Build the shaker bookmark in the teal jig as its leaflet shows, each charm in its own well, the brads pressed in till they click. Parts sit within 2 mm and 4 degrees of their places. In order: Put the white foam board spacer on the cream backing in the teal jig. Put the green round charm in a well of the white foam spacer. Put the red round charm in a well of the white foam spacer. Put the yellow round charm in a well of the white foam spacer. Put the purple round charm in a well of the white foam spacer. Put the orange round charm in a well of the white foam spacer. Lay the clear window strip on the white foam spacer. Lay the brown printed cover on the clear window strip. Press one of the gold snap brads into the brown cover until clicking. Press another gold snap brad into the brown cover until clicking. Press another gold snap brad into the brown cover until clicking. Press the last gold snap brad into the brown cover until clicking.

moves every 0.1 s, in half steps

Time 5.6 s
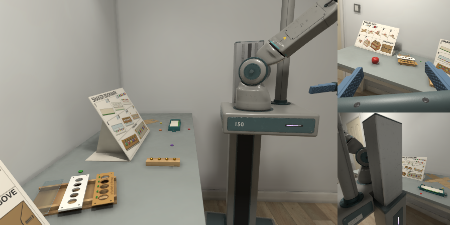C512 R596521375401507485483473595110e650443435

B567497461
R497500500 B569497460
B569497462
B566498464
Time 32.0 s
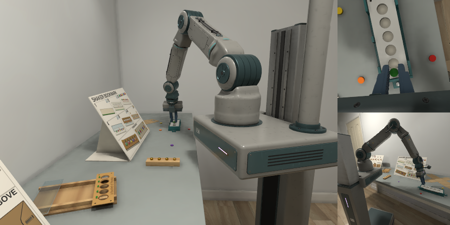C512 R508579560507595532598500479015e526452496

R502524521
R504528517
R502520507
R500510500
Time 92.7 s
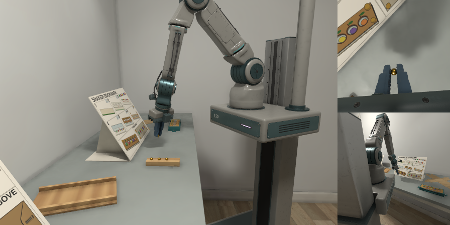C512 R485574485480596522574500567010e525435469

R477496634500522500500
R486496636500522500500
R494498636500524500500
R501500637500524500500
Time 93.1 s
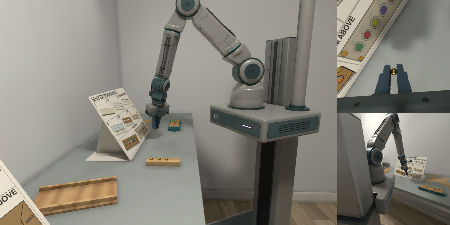C512 R482574515485596525585500553010e522436492

R508500638500522500500
R517502635501522501500
R525504635501524501500
R530504633500524500500
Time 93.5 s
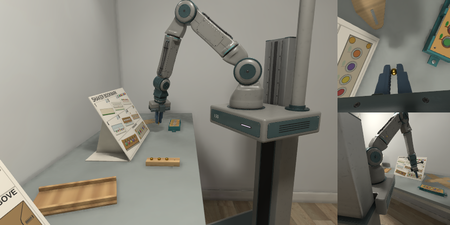C512 R484574541488596527592500540010e524439513

R538504633500524500500
R545506631500524500500
R549506627500522500500
R553508622500522500500
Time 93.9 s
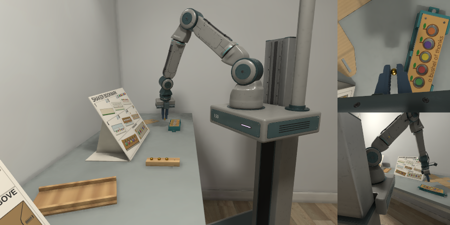C512 R494575573494596528598500521010e532442533

R553508611501522501500
R546506594501518501500
R535504568501512499500
R524504541500508500500
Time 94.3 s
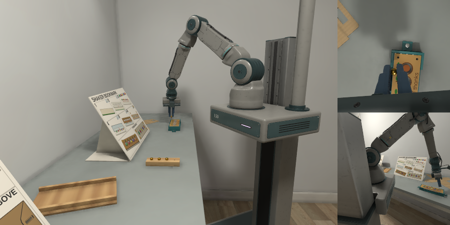C512 R505577593498596529600500507010e541447546

R511502518
hold
R499498501501500499500
hold
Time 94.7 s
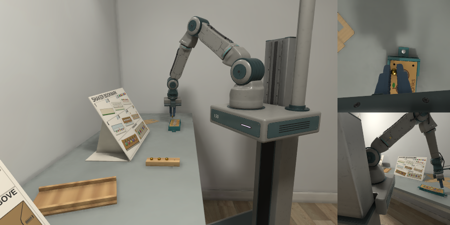C512 R506577596498596529600500506010e541447547

R500500500
hold
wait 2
R500498497
hold
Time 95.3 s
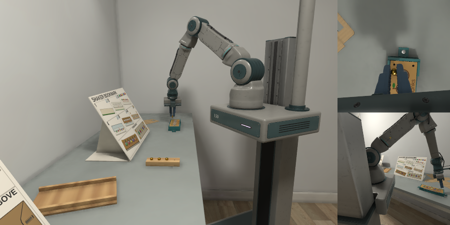C512 R506577596499596530600500506010e541447547

R501500499
hold
hold
R500506508
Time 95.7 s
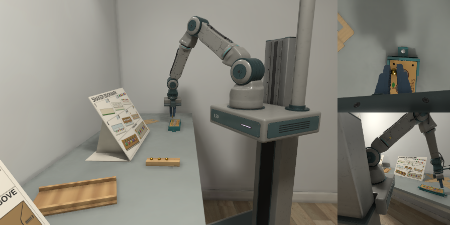C512 R506577596499596530600500506010e541447547

R499512516
R501516514
R502516507
R500514503
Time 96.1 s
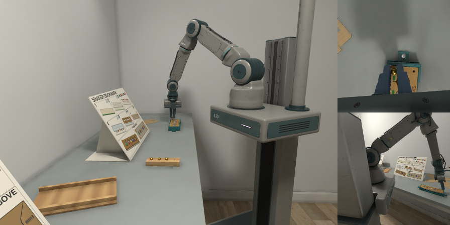C512 R506581598499596529600500506010e541450549

R500512500
R500508500
hold
R500500500
hold
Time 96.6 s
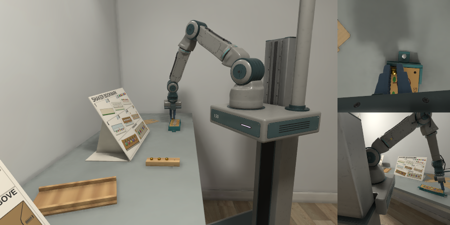C512 R506582598499596530600500506010e540451550

R500502500
R500508500
R500516500
R501518499
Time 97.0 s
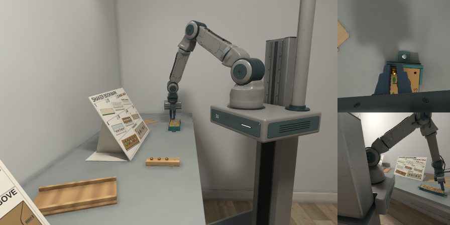C512 R506583598498595530600500506010e539452550

R501524499
hold
R501522499
R501512499
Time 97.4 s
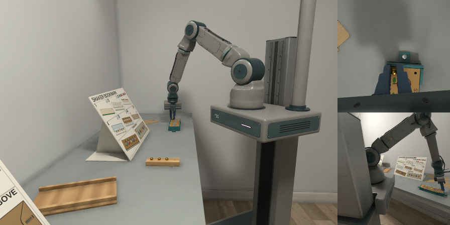C512 R506583598498595530600500506010e538452549

R501504499
R501502499
hold
R501500499
hold
R501500499499500501510
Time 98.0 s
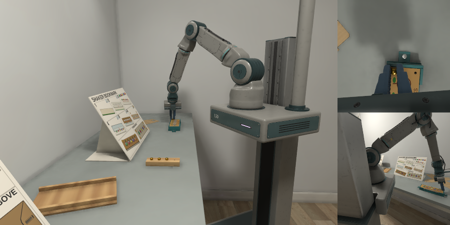C512 R506583598499595530600500506010e539452550

hold
hold
hold
R499496499
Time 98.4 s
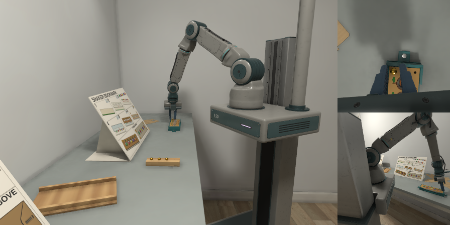C512 R506583598498596529600500506020e539452550

R497478494
R492462485500498500500
R477466449499490499500
R458480413499482499500
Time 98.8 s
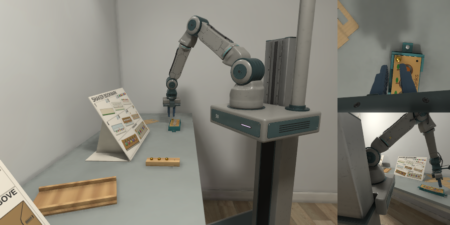C512 R503577590497596528599500511020e541447546

R447488389501476499500
R450492378501474499500
R455492372500472500500
R459492370500472500500
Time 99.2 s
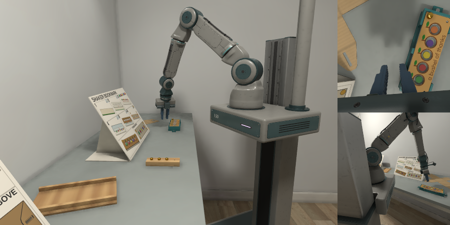C512 R492575564491596528595500531020e531441529

R465494367500472500500
R469496365500474500500
R475498365500474500500
R480496365500472500500
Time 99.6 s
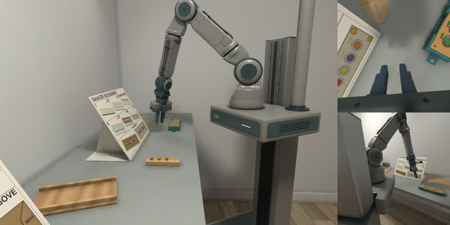C512 R485574535485595526587500549020e523437506

R486498365499472499500
R492500364499474499500
R497500364500474500500
R504502363500472500500
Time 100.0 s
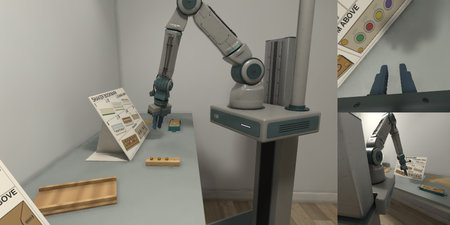C512 R484574509481596523577500564020e522436481

R510504362500472500500
R516504365500472500500
R523506366500472500500
R528508366500474500500
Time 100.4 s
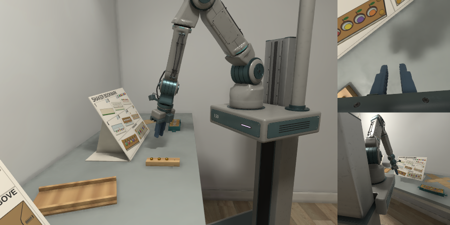C512 R488575475477596518560500580020e529437455

R533510367500472500500
R536510373500472500500
R538510382500476500500
R536508399500480500500
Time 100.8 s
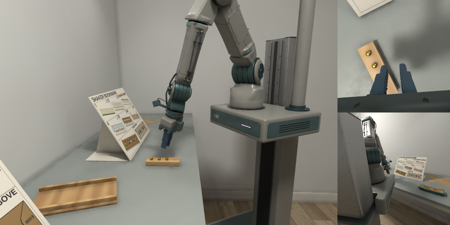C512 R496577449474596513543500590020e540438438

R525506428499484499500
R517504455499490499500
R508502480
R503502494500498500500
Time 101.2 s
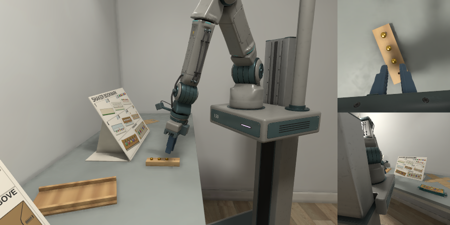C512 R499577440473596511538500593020e543439435

hold
hold
hold
hold
R492510503
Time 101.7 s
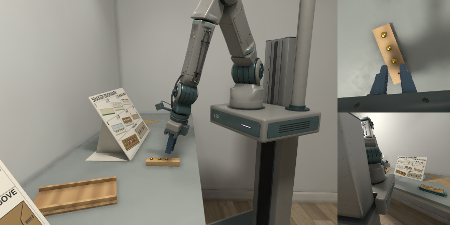C512 R498578440473596511537500593020e544439434

R485522508
R483526506
R486524506
R493522505
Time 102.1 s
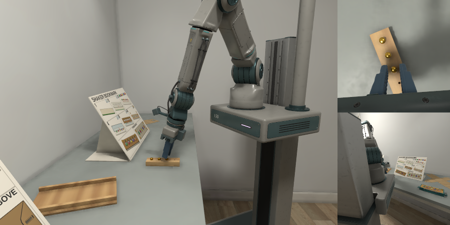C512 R495583442473596511537500593020e542445429

R497518500
R499510499
hold
hold
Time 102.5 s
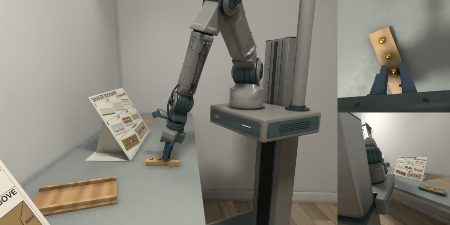C512 R495585442473596511537500593020e543448425

R500500500500500500480
hold
hold
hold
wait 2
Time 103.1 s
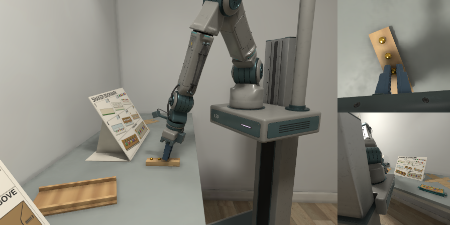C512 R495585442473596511537500593009e542448425

R500476503
R496456513500502500500
R486456547499510501500
R478470583500520500500
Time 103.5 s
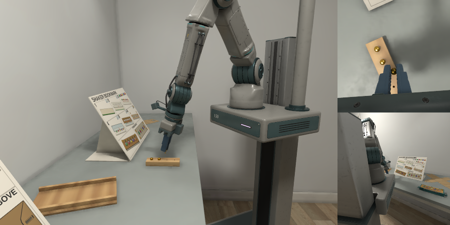C512 R494578446473596512540500592009e540441435

R476482597500524500500
R475488607500526500500
R480490610500526500500
R483492610500526500500
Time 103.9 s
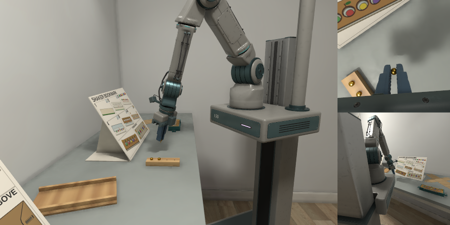C512 R488575472476596517559500581009e532437449

R488494611500526500500
R492494612501526499500
R496494611501526499500
R499496610500526500500
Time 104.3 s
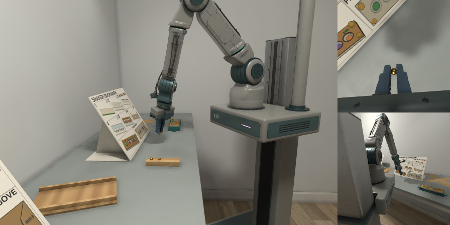C512 R487574496481596522574500568009e526436466

R500498609500526500500
R503498609500526500500
R509498611500526500500
R514498611500526500500
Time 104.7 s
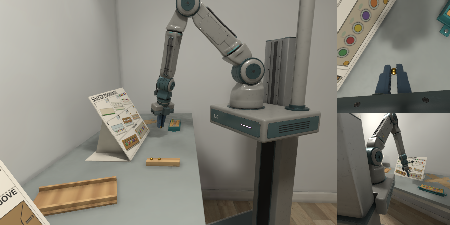C512 R489574520485596525586500552009e522435486

R517500608501526501500
R520502608501526501500
R524502607500526500500
R528502608500526500500
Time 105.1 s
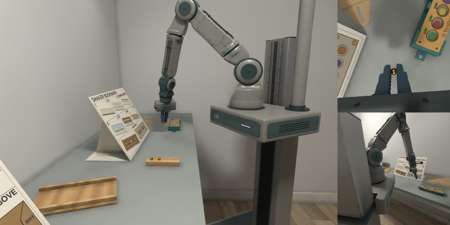C512 R492574540490596528593500536009e524436505

R534504608500526500500
R534504602500526500500
R540504602500526500500
R542506602500526500500
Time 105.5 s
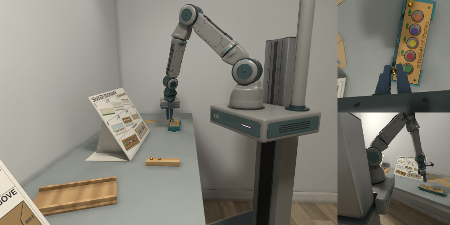C512 R502575566496596529599499515009e530439524

R545506601501526501500
R546506597501526501500
R548506593500526500500
R546508586500522500500
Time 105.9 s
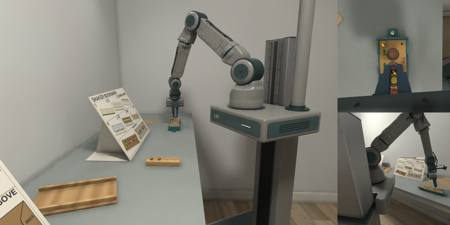C512 R512577587502596529600500495009e538442539

R535506565500516500500
R524502541500512500500
R511500521
hold
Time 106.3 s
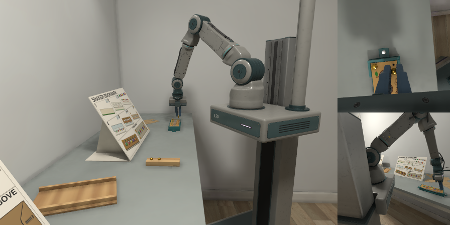C512 R516577595504596529599500488009e543445546

hold
hold
R500508506
R501514514
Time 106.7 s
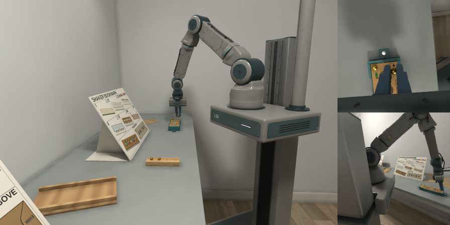C512 R516578596504596529599500488009e542446546

R500516511
R500514506
R500514500
R500514500
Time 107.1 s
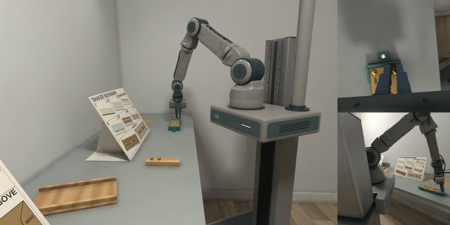C512 R516582597504596529599500488009e541448548

R500508500
hold
hold
hold
R500510500
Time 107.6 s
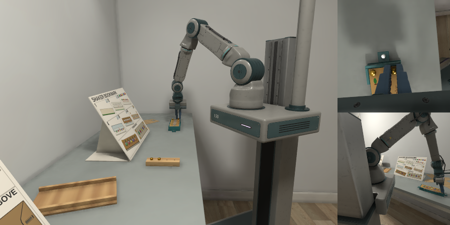C512 R516582597504596529599500488009e540449548

R500518500
R500518500
R500522500
R500524500
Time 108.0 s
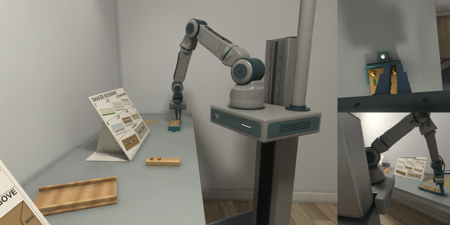C512 R516583597503595530599500488009e539450548

R500522500
R500512500
R500504500
R500502500
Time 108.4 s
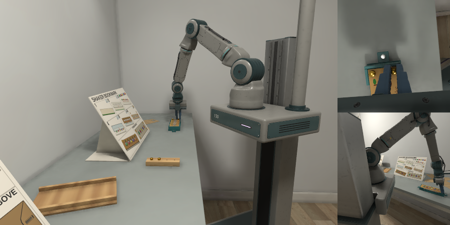C512 R516583597504596529599500488009e540450548

hold
hold
R500500500500500500511
hold
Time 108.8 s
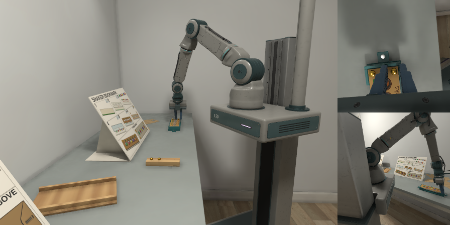C512 R516583597504596529599500488020e540450548

hold
hold
R498488496
R495468490
R486462468500494500500
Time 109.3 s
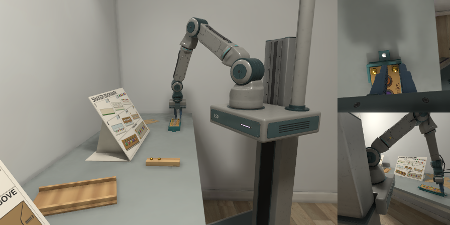C512 R516580596504596529599500488020e541447547

R470474435500486500500
R458486410500478500500
R455490401500476500500
R458492398500476500500
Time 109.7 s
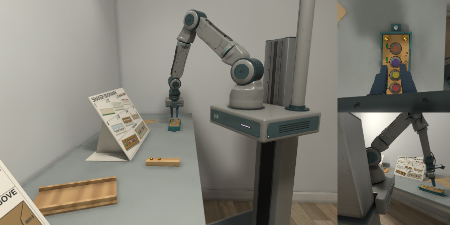C512 R509576582500596529600500500020e535441535

R460494398500476500500
R463494395500476500500
R466494395500476500500
R469496395500476500500
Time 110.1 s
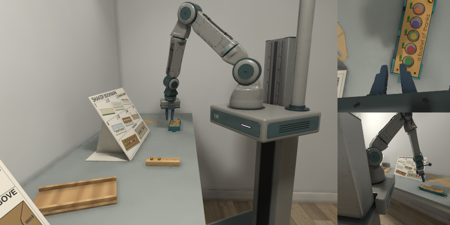C512 R500574556493595529598500521020e527437516

R470498394500476500500
R473498394500476500500
R476496393501476499500
R480498392500476497500
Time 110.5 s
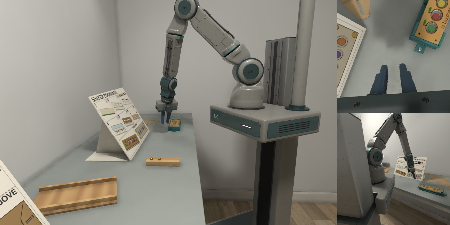C512 R494574533488595528592500538020e522436494

R480500392499476499500
R483500392500476500500
R486500389500476500500
R488502389500476500500
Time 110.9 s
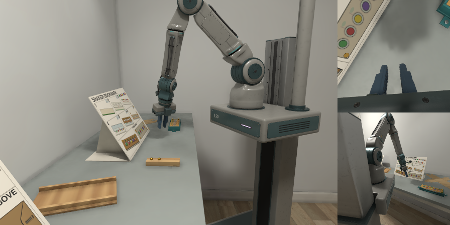C512 R490574509484596525584500555020e523436476

R491504391500476500500
R495504390500476500500
R498504390499476501500
R501506390499476501500
